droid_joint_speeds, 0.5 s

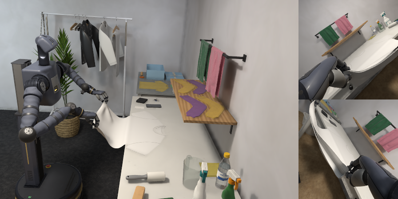R joints 11 56 -33 141 22 -60 25, 432 -192 232, 35 0 -94, 77 57 28, 0, tips 16 52 119, 21 60 126, 4 48 121, -12 51 122, -28 53 109. L joints -42 74 4 134 -33 -25 95, 430 260 232, 54 -17 -83, -79 24 -56, 0, tips 16 -47 121, 21 -59 126, 4 -55 124, -13 -50 122, -28 -52 109. Torso joints 689. Base. Camera 763 -1775 1042, 2 94 -35, 100 0 6

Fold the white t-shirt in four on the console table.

[0.52, -0.13, 0.01, -0.13, 0.35, -0.28, -0.05, 1.00, 0.000, 0.000, 0.000, 0.000, 0.000, 0.000, 0.000, 0.000, 0.000, 0.000, 0.000, 0.000, 0.000, 0.000, 0.000, 0.98, 0.42, -0.51, -0.01, 0.80, -0.14, -0.27, 1.00, 0.000, 0.000, 0.000, 0.000, 0.000, 0.000, 0.000, 0.000, 0.000, 0.000, 0.000, 0.000, 0.000, 0.000, 0.000, -0.001, 0.000, 0.000, 0.000]
